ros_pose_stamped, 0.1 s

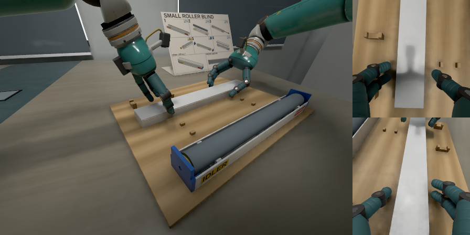R 574 -258 39, -25 67 -70, 87 47 14, 70, tips 0 -44 146, 12 43 146, -12 43 147. L 491 -42 52, 13 -35 -93, -93 -36 1, 72, tips 0 45 146, 12 -44 146, -12 -44 147. Base. Head -12 35. Camera 186 -18 209, 80 -17 -57, -21 -98 0
right_pose: {position: {x: 0.5743, y: -0.2582, z: 0.0388}, orientation: {x: -0.449, y: -0.804, z: -0.253, w: 0.297}}
right_gripper: {position: 0.0704}
right_thumb: {thumb_x: 0.0000, thumb_y: -0.0443, thumb_z: 0.1455}
right_index: {index_x: 0.0115, index_y: 0.0434, index_z: 0.1463}
right_middle: {middle_x: -0.0115, middle_y: 0.0431, middle_z: 0.1466}
left_pose: {position: {x: 0.4908, y: -0.0415, z: 0.0518}, orientation: {x: 0.811, y: -0.554, z: 0.155, w: 0.111}}
left_gripper: {position: 0.0724}
left_thumb: {thumb_x: 0.0000, thumb_y: 0.0454, thumb_z: 0.1458}
left_index: {index_x: 0.0115, index_y: -0.0441, index_z: 0.1464}
left_middle: {middle_x: -0.0115, middle_y: -0.0440, middle_z: 0.1468}
base: {forward: 0.0000, left: 0.0000, turn_left: 0.000}
head: {pan: -0.208, tilt: 0.605}

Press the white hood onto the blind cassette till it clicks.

right_pose: {position: {x: 0.5740, y: -0.2577, z: 0.0358}, orientation: {x: -0.449, y: -0.804, z: -0.253, w: 0.297}}
right_gripper: {position: 0.0471}
right_thumb: {thumb_x: 0.0000, thumb_y: -0.0328, thumb_z: 0.1455}
right_index: {index_x: 0.0115, index_y: 0.0318, index_z: 0.1463}
right_middle: {middle_x: -0.0115, middle_y: 0.0316, middle_z: 0.1466}
left_pose: {position: {x: 0.4924, y: -0.0439, z: 0.0348}, orientation: {x: 0.811, y: -0.554, z: 0.155, w: 0.110}}
left_gripper: {position: 0.0727}
left_thumb: {thumb_x: 0.0000, thumb_y: 0.0457, thumb_z: 0.1458}
left_index: {index_x: 0.0115, index_y: -0.0444, index_z: 0.1464}
left_middle: {middle_x: -0.0115, middle_y: -0.0443, middle_z: 0.1469}
head: {pan: -0.210, tilt: 0.604}
